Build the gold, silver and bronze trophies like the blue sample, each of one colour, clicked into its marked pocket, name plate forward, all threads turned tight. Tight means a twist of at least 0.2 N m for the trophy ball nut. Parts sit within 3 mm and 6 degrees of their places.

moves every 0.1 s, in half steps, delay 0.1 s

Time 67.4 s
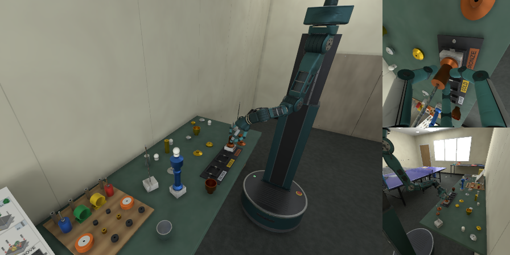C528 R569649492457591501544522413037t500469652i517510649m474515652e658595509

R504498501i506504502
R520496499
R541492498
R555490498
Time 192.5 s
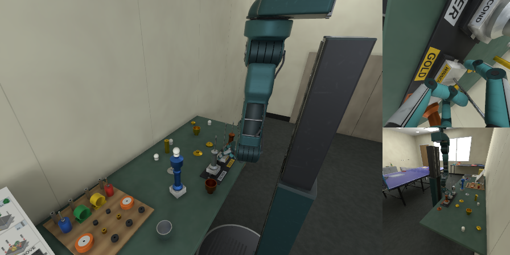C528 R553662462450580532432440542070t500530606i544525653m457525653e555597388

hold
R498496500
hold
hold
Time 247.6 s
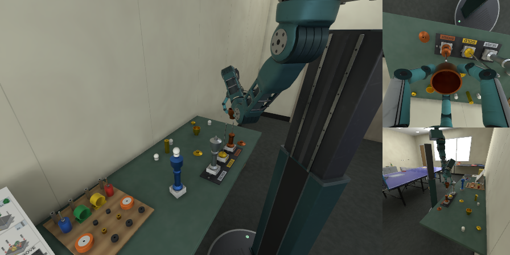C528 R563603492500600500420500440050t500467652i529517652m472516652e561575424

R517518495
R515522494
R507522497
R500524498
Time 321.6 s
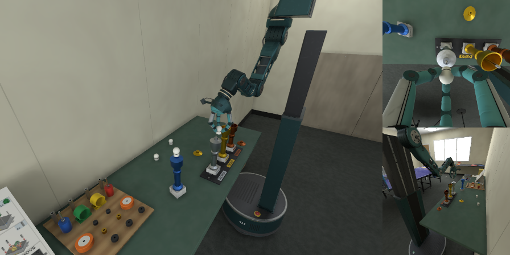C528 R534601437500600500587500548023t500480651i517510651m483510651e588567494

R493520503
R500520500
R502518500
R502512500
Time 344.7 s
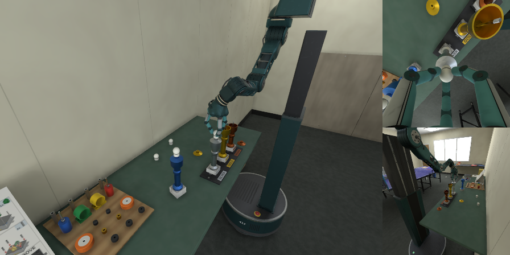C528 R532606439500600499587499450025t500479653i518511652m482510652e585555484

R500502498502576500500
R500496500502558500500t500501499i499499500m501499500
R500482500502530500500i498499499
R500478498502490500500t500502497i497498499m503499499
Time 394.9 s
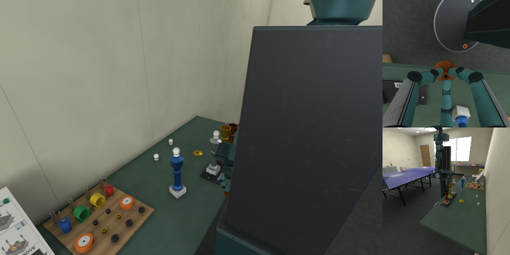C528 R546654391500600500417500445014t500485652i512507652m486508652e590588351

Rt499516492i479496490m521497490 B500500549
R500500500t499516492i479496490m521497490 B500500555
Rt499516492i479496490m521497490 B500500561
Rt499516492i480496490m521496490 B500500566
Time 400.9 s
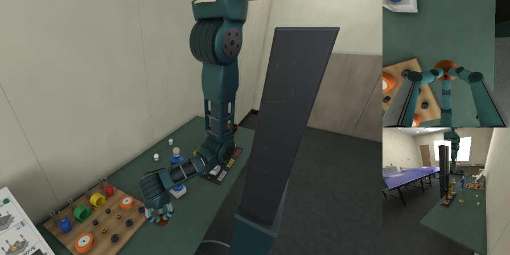C528 R472653361508600504521502402014t500484652i512507652m487508652e526589379

R455492570507536491500t499516492i479496489m521497490
R452492572507536491500t499516492i479496489m521497490
R452492572506536489500t499516492i479496489m521497490
R454492576504538488500t499516492i479496489m521497490
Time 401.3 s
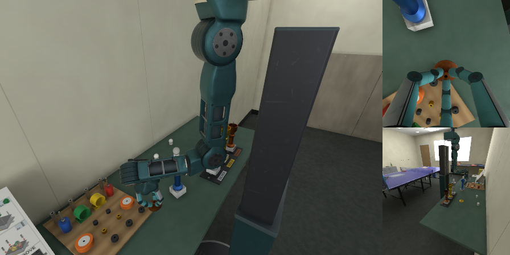C528 R463651376516599505495506400014t500484652i512507652m487508652e516589372

R457490582504538488500t499516492i479496489m521497490
R464490588504536488500t499516492i479496489m521497490
R475488593502536490500t499516492i479496489m521497490
R491486600499536492500t499516492i479496489m521497490
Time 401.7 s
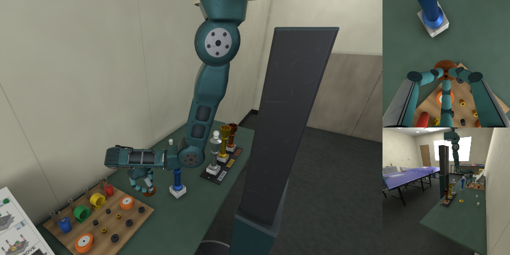C528 R453649395527596500466509407014t500484652i512507652m487508652e496587375

R508486602499538494500t499516492i479496489m521497490
R525486603501538496500t499515492i479496489m521497490
R539486603500538498500t499515492i479496489m521497490
R549484601500538498500t499516492i479496489m521497490
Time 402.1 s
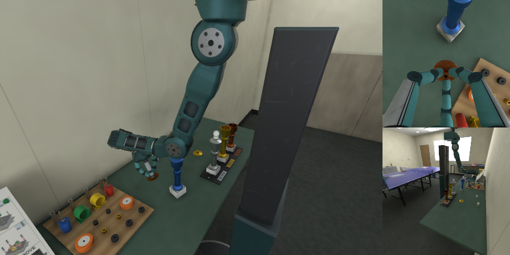C528 R455647414529595492444510418014t500484652i512507652m487508652e490585382

R556482598500538498500t499516492i479496489m521497490
R560482594503536496500t499516492i479496489m521497490
R567482591502534498500t499515492i479496489m521497490
R572482586504534501500t499515492i479496489m521497490
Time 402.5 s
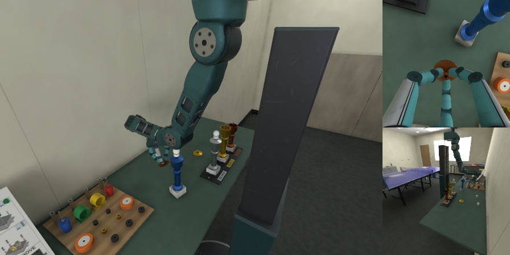C528 R466643434527595483424510436014t500484652i512507652m487508652e489582393

R579482581504532501500t499515492i479496489m521497490
R579480577504530501500t499516492i479496489m521497490
R581476575506530501500t499516492i479496489m521497490
R584472574506528501500t499515492i479496489m521497490
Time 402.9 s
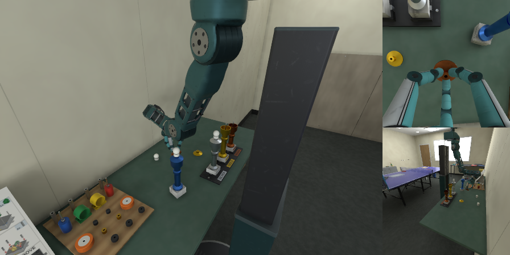C528 R482640451522595479411510456014t500484652i512507652m487508652e493580403

R586470570506526501500t499515492i479496489m521497490
R585468568506526503500t499515492i479496489m521497490
R585466564506526503500t499515492i479496489m521497490
R588464562506524501500t499515492i479496489m521497490
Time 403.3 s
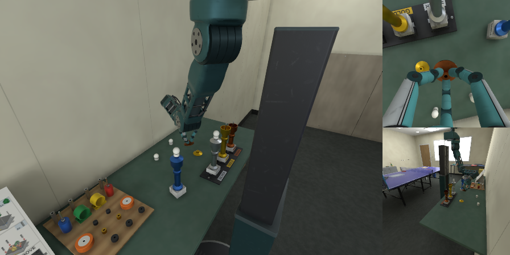C528 R500634466515596479404510475014t500484652i512507652m487508652e499577413

R590462558508524501500t499515492i479496489m521497490
R590458556508522503500t499515492i479496489m521497490
R591454553508522503500t499515492i479496489m521497490
R589452550510520502500t499515492i479496489m521497490
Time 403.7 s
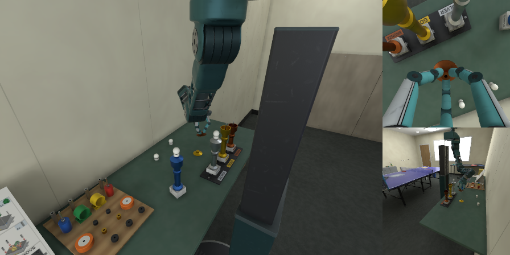C528 R518626479509598481401508493014t500484652i512507652m487508652e507571424

R592452547510520502500t499515492i479496489m521497490
R592450545512520502500t499515492i479496489m521497490
R593450541512518502500t499515492i479496488m521497489
R592450536512518504500t499515492i479496488m521497489
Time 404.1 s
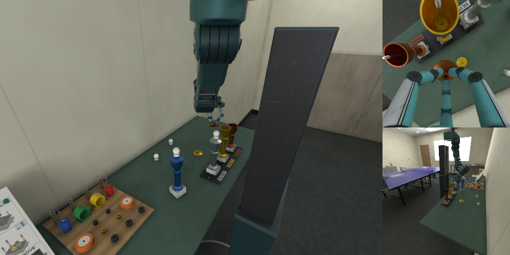C528 R538616489505599487401506509014t500484652i512507652m487508652e517564433

R592452534512518504500t499515492i479496489m521497490
R586460530514516502500t499516492i479496489m520497490
R572476521514514502500t499516492i480497490m520497491
R551494512510512502500t499516492i480497490m520497491
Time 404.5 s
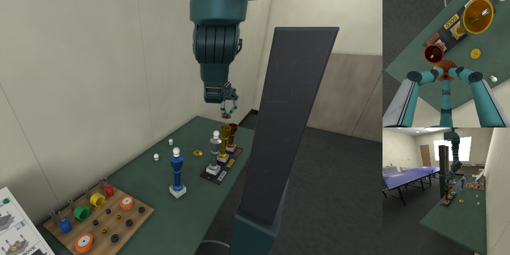C528 R557606497501600495402502522014t500484652i512507652m487508652e528556439

R526508504t499516492i479496489m520497490
R508514501502502500500t499516492i479496489m521497489
R500512500t499516492i479496489m521497489
R500506500t499516492i480497490m521497490
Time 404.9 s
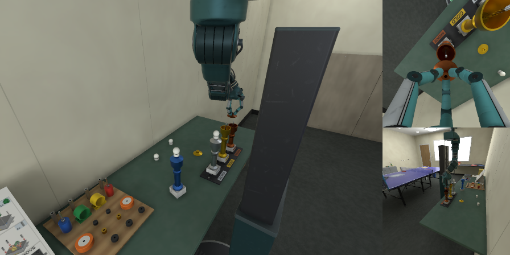C528 R564606499500600499404500527014t500484652i512507652m487508652e532554440

Rt499516492i480497490m520498491
Rt499516492i480497490m520497491
Rt499516492i479496489m520497490
Rt499516492i479496489m521497490
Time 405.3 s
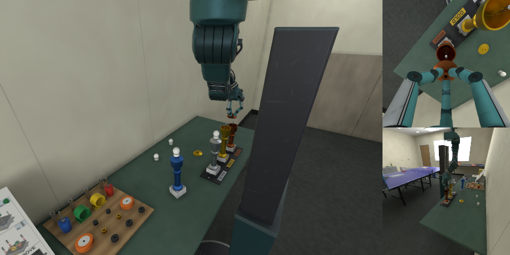C528 R564607499500600499404500527014t500484652i512507652m487508652e532554440

Rt499516492i479496489m521497490
Rt499516492i479496490m520497490
R501502492t499516492i479496490m520497490
R506504477t499516492i480496490m521497490
R507508467t499516492i479496489m521497489
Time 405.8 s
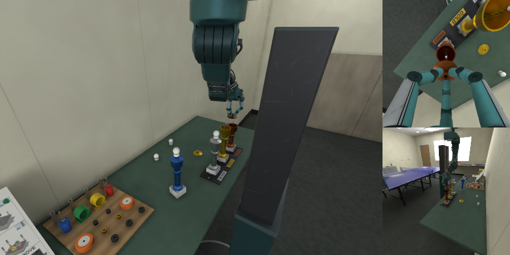C528 R564608498500600500404500527014t500484652i512507652m487508652e532555439

R507510465t499516492i479496489m521497489
R504512474t499516492i479496489m521497489
R502516488t499516492i480497490m520497491
R500518498t499516492i480497490m520497491
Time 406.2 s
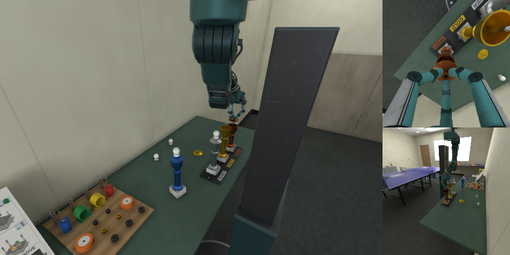C528 R565610491500600500404500527014t500484652i512507652m487508652e532561434

R500520500t499516492i479496489m520497490
R500520500t499516492i479496489m521497489
R500522500t499516492i479496489m521497490
R500524500t499516492i479496489m521497490
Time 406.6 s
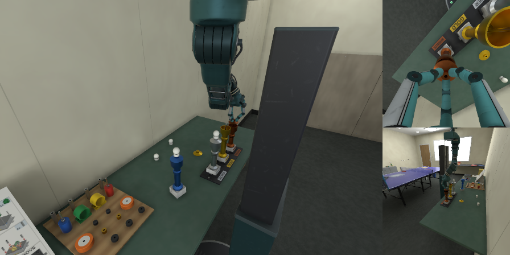C528 R565614492500600499404500527014t500484652i512507652m487508652e532562433

R498524500t499516492i479496489m520497490
R498518500t499516492i479496489m520497490
R500510500t499516492i479496489m520497490
Rt499516492i479496489m521497490
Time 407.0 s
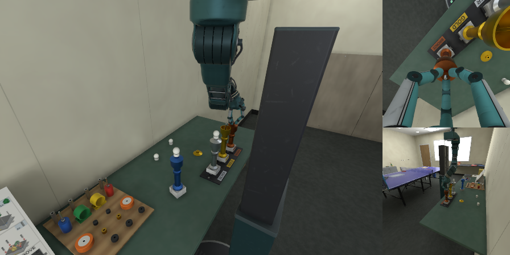C528 R565618492500600499404500527014t500484652i512507652m487508652e532562433

Rt499516492i480497490m519498491
Rt499516492i480497490m520498491
Rt500509496i489497495m511498495
Rt500501500i499500500m501500500
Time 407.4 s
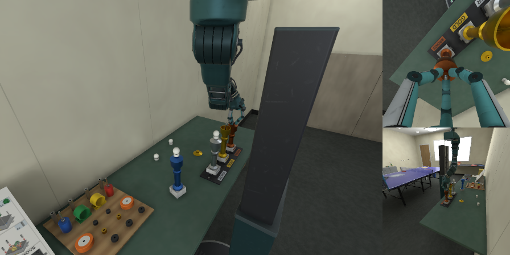C528 R565619492500600500404500527014t500484652i512507652m487508652e532562433

Rt500499500i501500500m499500500
Rt500499500i501501500m499501500
Rt500498499i501501499m499501499
Rt500498499i502501499m498501499
Rt500494500i507504500m495503500
Rt500495500
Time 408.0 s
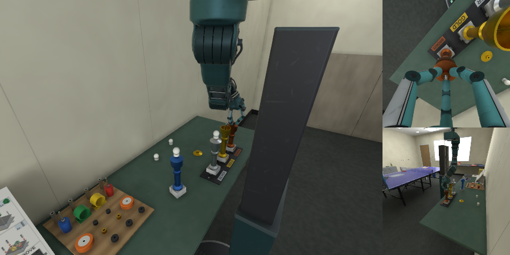C528 R565619492500600499404500527019t500481652i515508652m484509652e532562433

hold
hold
R500490500
R500468500
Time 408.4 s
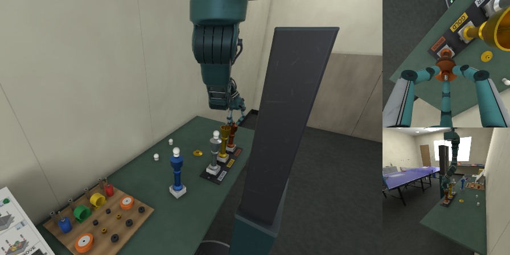C528 R565619492500600499404500527031t500476652i521512652m480512652e532562433

R498454500
R496456499500498498500
R486464502498490498500
R471470502496480497500
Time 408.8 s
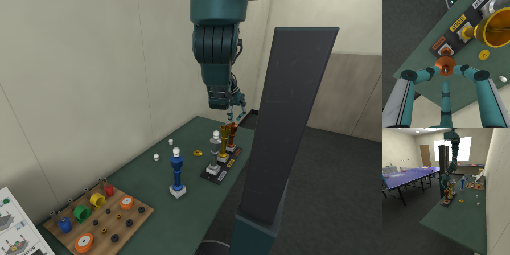C528 R565611492500600500404500526031t500476652i521512652m480512652e532562433

R455478503496472497500
R439494505496468497500
R429514503496464499500
R427532501496462499500
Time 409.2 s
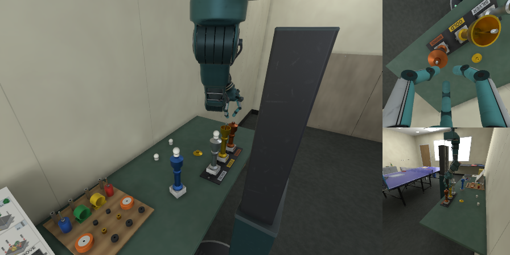C528 R557607492503600498400503509031t500476652i521512652m480512652e526564432

R429546499498462500500
R433556500498462502500
R436564496498462502500
R438566494498462502500
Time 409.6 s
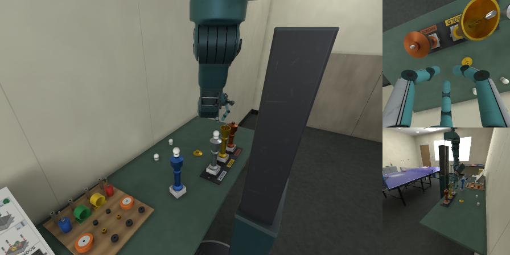C528 R542615492504600496402503481031t500476652i521512652m480512652e519570426

R440568493498462502500
R440568493500462502500
R441570491500462502500
R441572487502462502500
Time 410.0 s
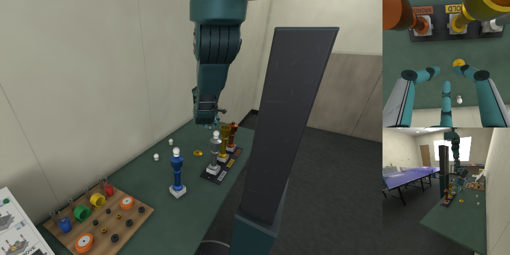C528 R529630491504600495411501455031t500476652i521512652m480512652e514575420

R444574481503462505500
R451576476503462505500
R460574474503466507500
R469562477505472507500
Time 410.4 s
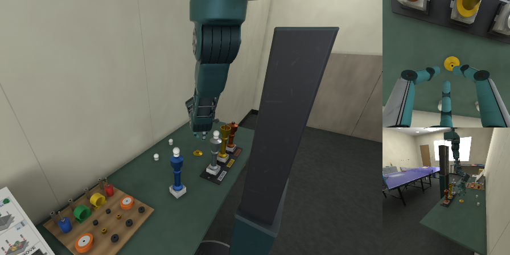C528 R517645488503600497427500432031t500476652i521512652m480512652e511579412

R480550485505482505500
R491538493504490503500
R498528498
R500516500
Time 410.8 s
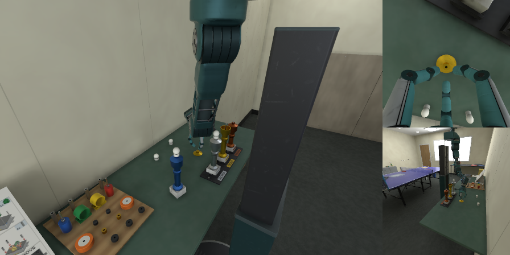C528 R513656484500600500438500422031t500476652i521512652m480512652e511582407

R500506502
R500502500
hold
hold
hold
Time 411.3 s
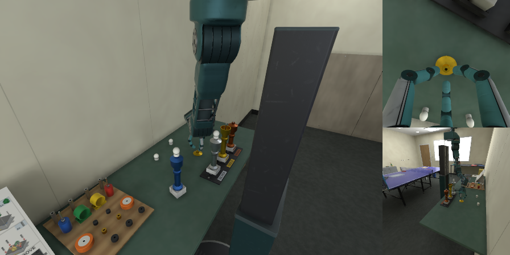C528 R513659484500600500438500422031t500476652i521512652m480512652e511581408

R500516500
R500532500
R502536500
R502530500
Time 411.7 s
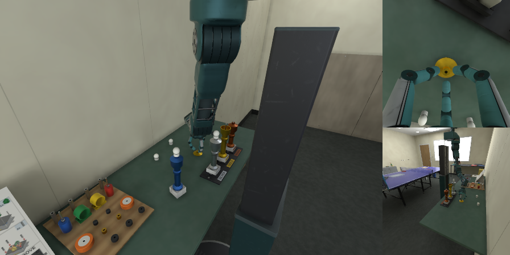C528 R513663484500600500438500422031t500476652i521512652m480512652e511581409

R500518500
hold
hold
hold
Rt500505500i495497500m504498500
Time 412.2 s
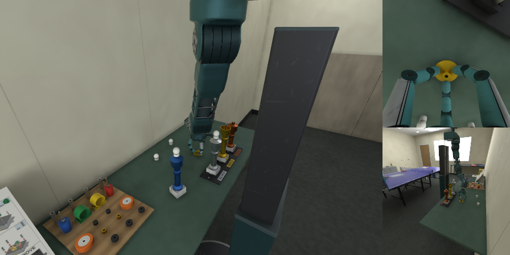C528 R513666484500600500438500422031t500476652i521512652m480512652e510580411

Rt500511500i491495500m509495500
Rt500503500i498499500m501499500
Rt500506497i492495496m508495496
Rt500501500i496498500m501500500
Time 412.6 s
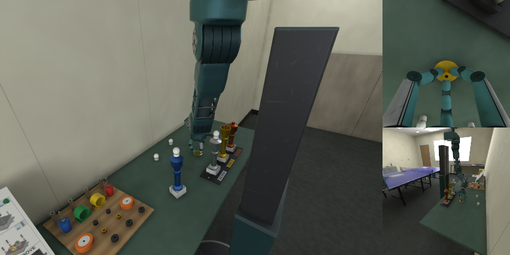C528 R513666484500600500438500422020t500483652i516509652m484509652e510580411

Rt500498501i499500501m498501501
Rt500503499i495497498m505497498
Rt500509495i488493492m512493493
Rt500507496i492495494m509495495
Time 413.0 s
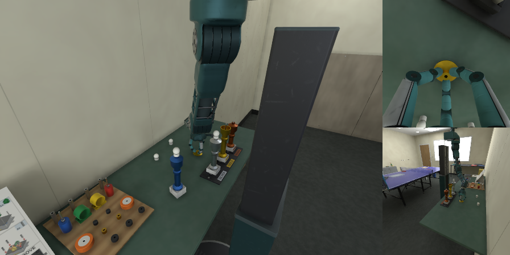C528 R513666484500600500438500422016t500483652i513508652m485509652e510580411

Rt500507497i491495495m510494495
Rt500508496i490494494m511494494
hold
R502488500498500498500
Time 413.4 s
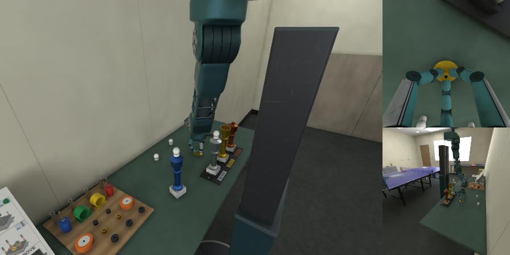C528 R513666484500600500438500422015t500484651i513507651m486508651e510580411

R504468503t500509496i489494494m512493494
R508440503498502498500
R514416500496502497500i488493493m513493493
R520400499495502495500t500510495m514492492
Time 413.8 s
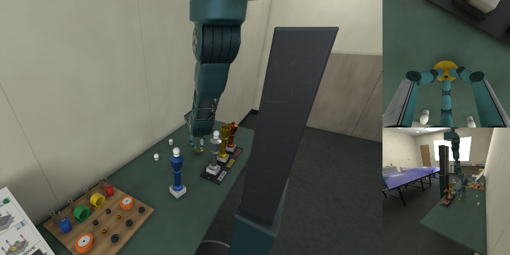C528 R514655485502600499437500422014t500484651i513507651m486508651e511581408

R525392496495504495500t500511495i486492492m515491491
R530392490496504497500t500512494i485491491m516491490
R535394483498504500500
R540396478500506500500m516491491
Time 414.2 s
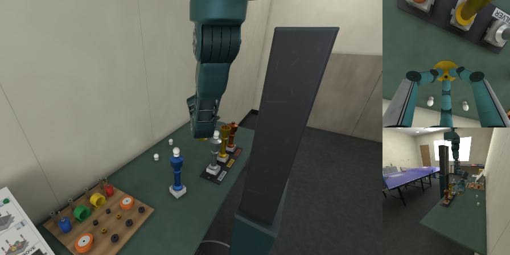C528 R520635483504600497436500423014t500485651i513507651m486508651e512582406

R540398474500506502500
R543400470500506502500
R545400469502506502500
R548404467502506500500
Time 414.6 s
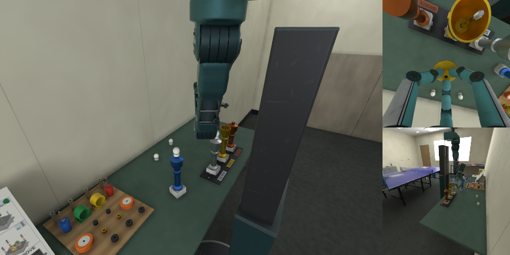C528 R528614477502600497432500426014t500485651i513507651m486508651e515583405

R550410463502506500500
R548428463502506502500
R546452467502506502500
R534480475
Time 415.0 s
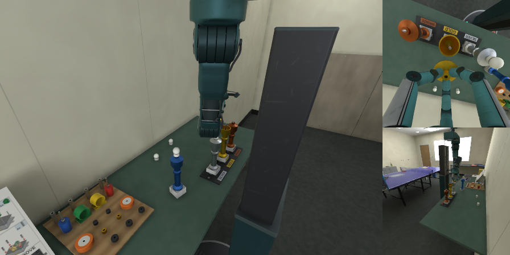C528 R538597469501600500429500429014t500485651i513507651m486508651e519582407

R518502487500502500500
R507512497
R500512500
hold
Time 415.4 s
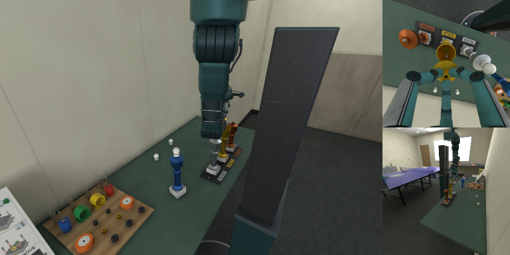C528 R542597467500600500428500430014t500485651i513507651m486508651e521583405

hold
hold
hold
R517504497
R531508493
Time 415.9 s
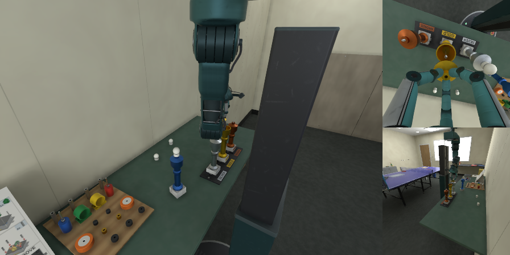C528 R542597467501600500429500430014t500485651i513507651m486508651e521583405

R536510489
R530510490
R517514495
R506518499
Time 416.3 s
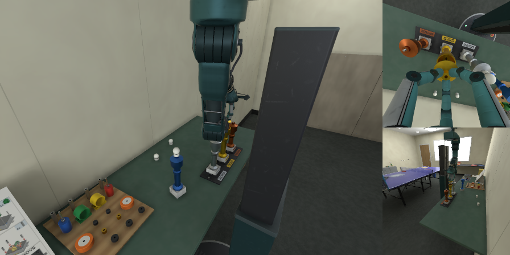C528 R549600465500600500429500430014t500485651i513507651m486508651e523583403

R500520500
R500520500
R500522500i486491492m516492490
R500524500
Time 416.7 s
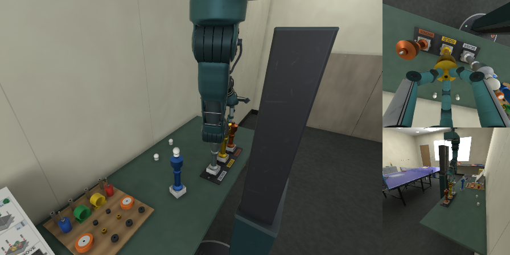C528 R549604465501600500429500430014t500485651i513507651m486508651e523584401

R500524500
R500522500
R500514500m516492491
hold
